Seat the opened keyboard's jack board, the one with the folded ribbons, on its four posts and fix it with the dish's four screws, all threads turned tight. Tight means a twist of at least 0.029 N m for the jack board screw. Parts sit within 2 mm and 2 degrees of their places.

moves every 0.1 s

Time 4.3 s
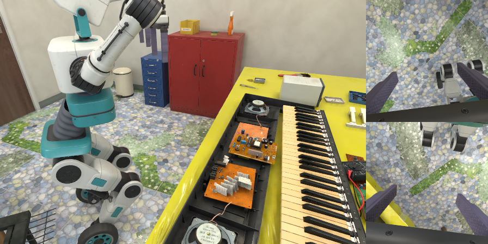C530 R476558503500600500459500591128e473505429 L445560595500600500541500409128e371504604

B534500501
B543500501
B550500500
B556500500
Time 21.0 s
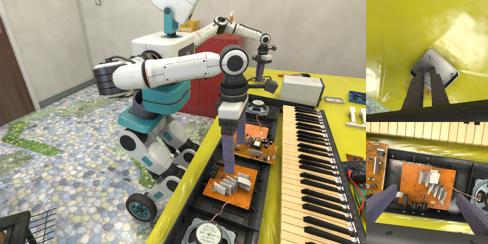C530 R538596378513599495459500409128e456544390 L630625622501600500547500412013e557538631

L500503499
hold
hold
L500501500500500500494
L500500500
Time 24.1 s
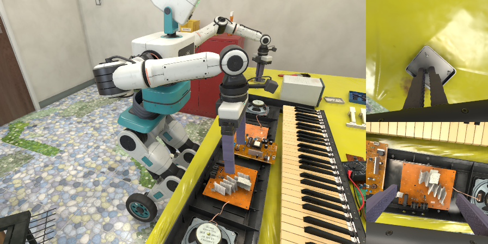C530 R538596378513599495459500409128e456544390 L629625620500600500547500412010e557538631

L500495500
L502492501500499500500
L505490502500498500500
L507491503500498500500
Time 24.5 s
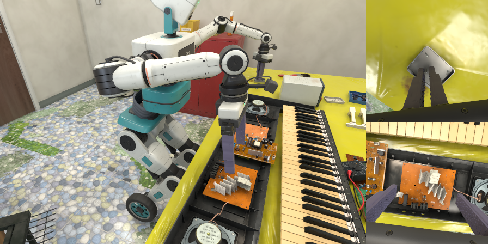C530 R538596378513599495459500409128e456544390 L629623620500600500548500412010e557537631

L507494504500498500500
L505497503
hold
hold
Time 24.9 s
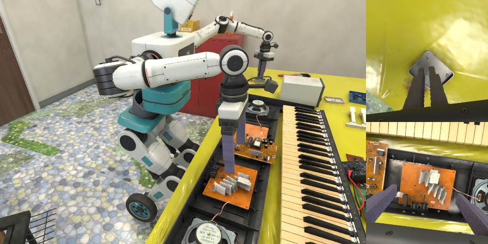C530 R538596378513599495459500409128e456544390 L632621621500600500550500413010e559537629

hold
L500500500500500500490
hold
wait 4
L500500500500500500510
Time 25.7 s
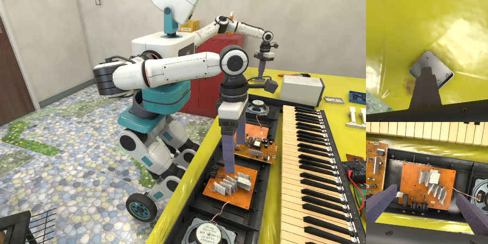C530 R538596378513599495459500409128e456544390 L632621621500600500550500413000e559537629

L500500500500500500509
hold
hold
hold
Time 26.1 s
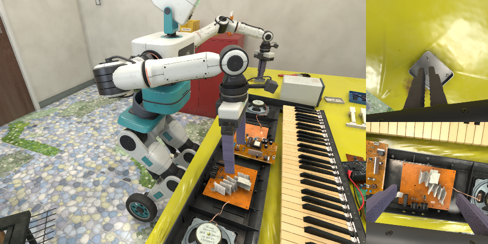C530 R538596378513599495459500409128e456544390 L632621621500600500550500413008e559537629

hold
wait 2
L500502500500503500500
L500504500500506500500
L501505501501508500500
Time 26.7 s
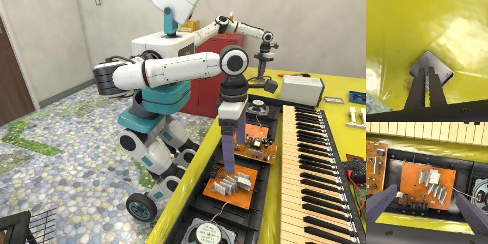C530 R538596378513599495459500409128e456544390 L632621621500600500546500411008e559537629

L501506501501509500500
L500507500500506500500
L500507500
L500506500
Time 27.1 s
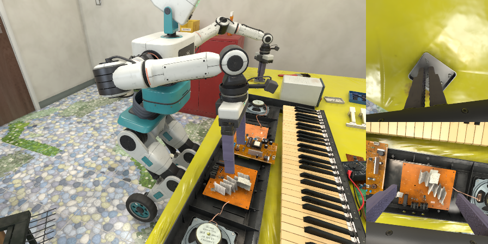C530 R538596378513599495459500409128e456544390 L632624622500600500538501407008e560538629

L500505500
L500504500
L500503500
hold
hold
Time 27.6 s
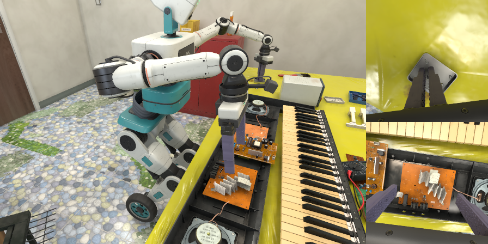C530 R538596378513599495459500409128e456544390 L632626622500600500538500408008e560539629

L500501500500500500503
L500501500500500500503
L500500500500500500503
L500500500500500500495
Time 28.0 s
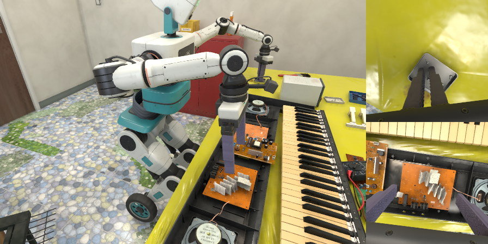C530 R538596378513599495459500409128e456544390 L632626622500600500538500407011e560539629

hold
hold
hold
hold
hold
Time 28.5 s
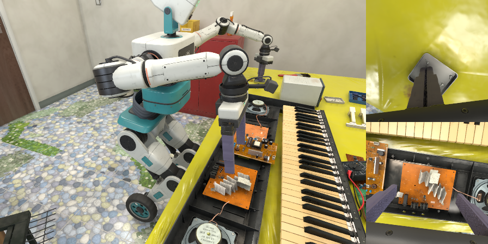C530 R538596378513599495459500409128e456544390 L632626622500600500538500407003e560539629

hold
hold
hold
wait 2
R505499510501496500460 L500497500
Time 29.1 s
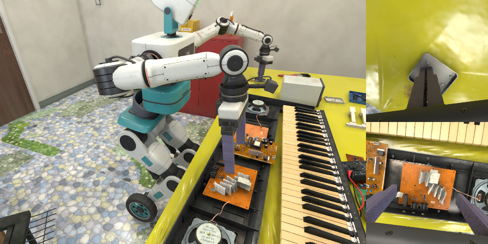C530 R538596378513599495460500408128e456544390 L632626622500600500538500407003e560539629

R510498521502490500460 L500492500
R517497536503483500460 L499482497
R522497549505477500500 L497471493
R525497555506474500500e525486504 L495462486499499500500
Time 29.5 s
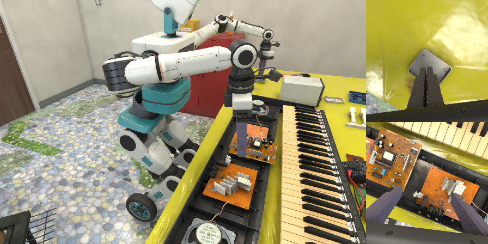C530 R546595396512599504488506401095e462541391 L631616619500600500538500408003e558536629

R526496556507474499460 L492459478498498500500
R526495556507474498460 L487468465496493501500
R525496556507473497460 L483482453493488502500
R526496556507474495465 L480491445490486503500
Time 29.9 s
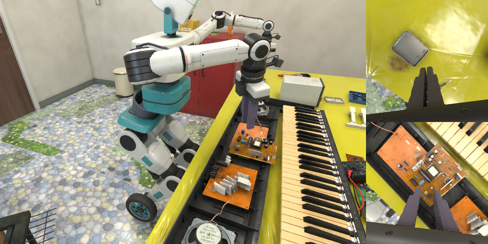C530 R557593421511598518528515405018e475536394 L625604602500600492550494414003e554530630

R526496557507474494500 L478495441489484504500
R526496557507474494500e532496511 L478496439489483504500
R526496556507475493500e533496513 L478496438488484505500
R526495555507475492500e533500514 L478496438488484506500
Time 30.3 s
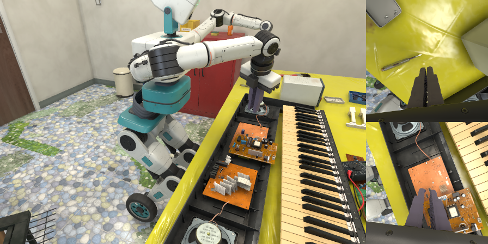C530 R569591446509594532564519426012e490535399 L615602575497597476570485430003e553528630

R525496556507475491500e533504515 L478496438488484506500
R526496556508475490500e533506517 L479497438488484507500
R526495556508476490500 L479496439488484507500
R526496556507477489500 L478496439489484508500
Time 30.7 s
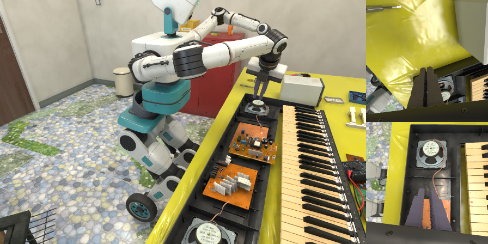C530 R580590471507589545589514457012e505537407 L606600549496592460586483452003e555525627

R525497555507477488500 L478496438489485509500
R524497552507479488500 L479497438489485509500
R521500546507483489500 L479497439488485510500e512500485
R513505533504489492500 L478496439488486510500e515507486
